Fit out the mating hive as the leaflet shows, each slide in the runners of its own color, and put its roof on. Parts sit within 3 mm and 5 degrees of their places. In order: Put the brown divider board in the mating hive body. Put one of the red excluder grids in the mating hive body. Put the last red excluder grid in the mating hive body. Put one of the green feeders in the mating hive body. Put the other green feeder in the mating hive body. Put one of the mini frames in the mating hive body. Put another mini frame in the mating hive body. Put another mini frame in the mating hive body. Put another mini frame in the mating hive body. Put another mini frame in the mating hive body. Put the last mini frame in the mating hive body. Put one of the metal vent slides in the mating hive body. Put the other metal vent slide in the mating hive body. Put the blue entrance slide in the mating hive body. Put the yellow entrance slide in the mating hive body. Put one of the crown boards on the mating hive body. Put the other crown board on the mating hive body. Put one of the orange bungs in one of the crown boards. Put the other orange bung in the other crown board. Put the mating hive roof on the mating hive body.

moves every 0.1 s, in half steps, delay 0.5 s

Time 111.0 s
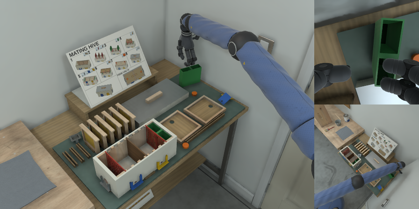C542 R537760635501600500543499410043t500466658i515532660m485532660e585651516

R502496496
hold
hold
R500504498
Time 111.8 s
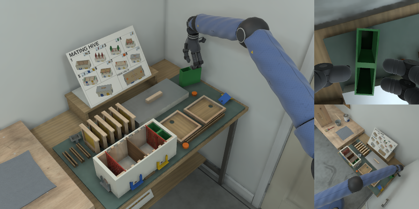C542 R544760630501600500543500410043t500466658i515532660m485532660e588644515

R502514496
R502508496
R502504496
hold
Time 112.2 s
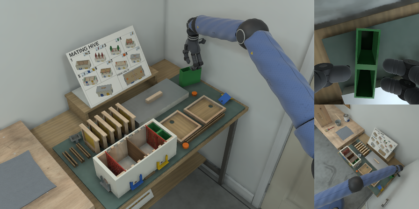C542 R544764630500600499543499410043t500466658i515532660m485532660e589647516

R504498498
hold
hold
Rt500505500i500496500m500496500
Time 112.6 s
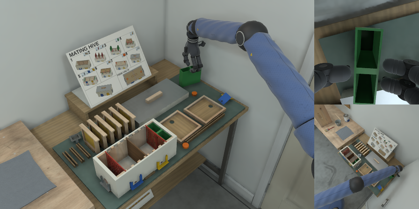C542 R543767630500600499543499410043t500466658i515532660m485532660e589649516

Rt500506500i500495500m500495500
Ri500495500
Rt500503500i500495500m500495500
Rt500502500i500495500m500495500
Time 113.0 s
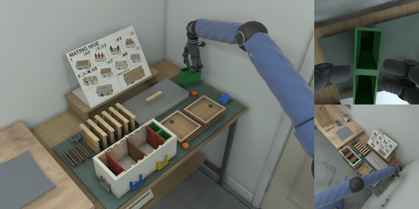C542 R544767630500600499543499410043t500467658i515532660m485532660e589649517

Rt500497500i500499500m500499500
Rt500500499i500499499
Rt500502498i500499499m500499499
Rt500502499
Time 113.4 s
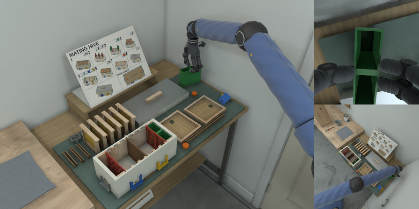C542 R544767630500600499543499410033t500472659i515527660m485527660e589649517

Rt500503499i500497499m500497499
hold
hold
hold
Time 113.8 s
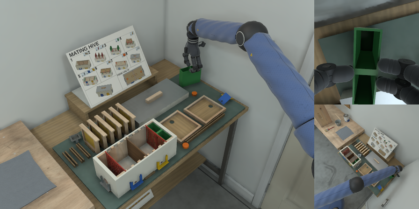C542 R544767630500600499543499410032t500471658i515525660m485525660e589649517

Ri500498500m500498500
Rt500503499i500497500
R502496498
R502494498t500505498i500496499m500496499
R502492496t500506498
R502490496i500495499m500495499
R502484498
R502478496t500506498i500495498m500495498
R502470496
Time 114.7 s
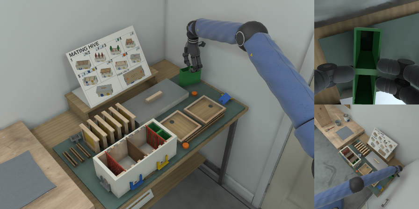C542 R544767630500600499543499410031t500472658i515524660m485524660e589649517

R502464496
R497460490500502500500
R493458480500504500500
R486458467500506500500
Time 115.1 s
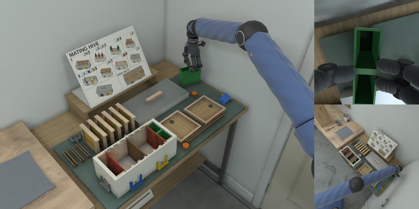C542 R544765630500600499543499410030t500472659i515524660m485524660e589647516

R479464455500508500500
R470468442500512500500
R464472430498514500500
R459474424498514500500
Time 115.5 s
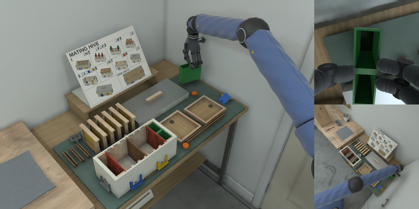C542 R543759629500600499542499409030t500472659i515524660m485524660e589641514

R457476423498516500500
R457476423500516500500
R459476422498514500500
R459476422498514500500
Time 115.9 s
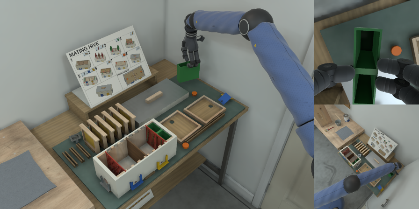C542 R538752619500600500536500407030t500472659i515524660m485524660e588628508

R459476424498516500500
R459476422498516500500
R457476423498516502500e487478479
R459476422498514500500e487480479
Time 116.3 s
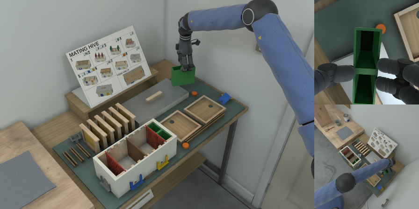C542 R529747602500600500525500403030t500472659i515524660m485524660e587617500

R459476422500514500500e489486483
R457476423498516500500e491488485
R459476422498516500500
R461476424498514500500
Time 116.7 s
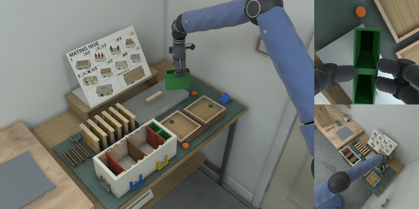C542 R520743586500600500513500401030t500472659i515524660m485524660e587608494

R461476422498514500500
R459476422498516500500
R459476422500516500500
R459476424500516500500
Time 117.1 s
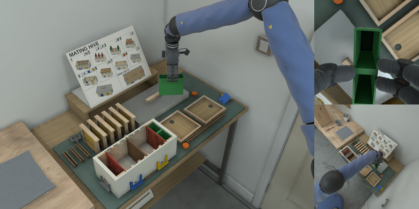C542 R511739569500600500502500400030t500472659i515524660m485524660e587601488

R459476424498514502500
R461476422498514502500
R461476424498516500500
R461480422498516500500e475500488
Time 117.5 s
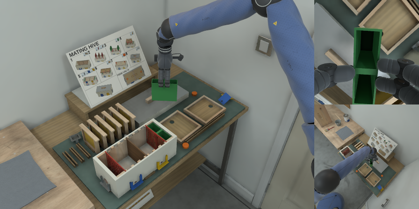C542 R502734553500600500490500400030t500472659i515524660m485524660e587596484

R459484422498514500500
R459488420500514500500
R459490420500516500500
R459492422498516502500
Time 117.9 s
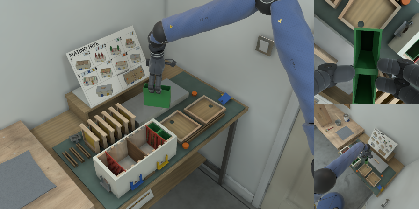C542 R493730536500600500479500402030t500472659i515524660m485524660e587593481

R459494422498516502500
R459496422498516500500
R459496420498514500500
R459494420498514500500e459512487
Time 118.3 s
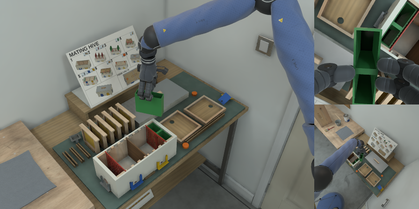C542 R484727519500600500468500405030t500472659i515524660m485524660e583592477

R459494420500516500500
R459494420500516502500t500507496m500496499
R459496420498516502500
R459496422498516500500
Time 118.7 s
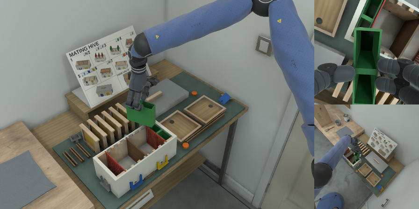C542 R474727503500600500457499410030t500472659i515524660m485524660e578593476

R459496422500514500500
R459498420500514502500e452516477
R459496418498516502500
R459496420498516502500
